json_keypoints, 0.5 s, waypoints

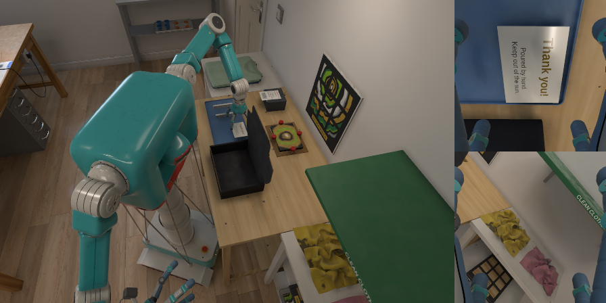R 337 -415 386, 57 82 -9, 82 -58 -5, 126, tips 0 -73 123, 72 0 123, 0 72 123, -72 0 123. L 229 456 82, 1 -1 -100, 27 96 -1, 124, tips 0 69 123, 69 0 123, 0 -68 123, -69 0 123. Base. Camera 453 -502 1058, -18 59 -78, 96 29 0
{"right": {"points": [268.9, -512.5, 397.5, 277.9, -372.5, 389.5, 397.0, -456.8, 382.9], "thumb": [0.0, -72.6, 123.2], "index": [72.4, 0.0, 123.3], "middle": [0.0, 72.4, 123.3], "ring": [-72.4, 0.0, 123.3]}, "left": {"points": [228.1, 457.2, 201.9, 247.9, 525.3, 81.3, 209.7, 386.6, 82.6], "thumb": [0.0, 68.9, 123.1], "index": [68.6, 0.0, 123.4], "middle": [0.0, -68.4, 123.3], "ring": [-69.0, 0.0, 123.0]}, "base": [0.0, 0.0, 0.000]}

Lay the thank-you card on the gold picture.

{"right": {"points": [269.7, -511.9, 397.5, 278.6, -372.0, 389.4, 397.8, -456.2, 382.8]}, "left": {"points": [238.5, 445.8, 148.9, 258.3, 514.0, 28.3, 220.1, 375.3, 29.4], "thumb": [0.0, 68.5, 123.2], "index": [68.9, 0.0, 123.3], "middle": [0.0, -68.2, 123.5], "ring": [-68.9, 0.0, 122.7]}}
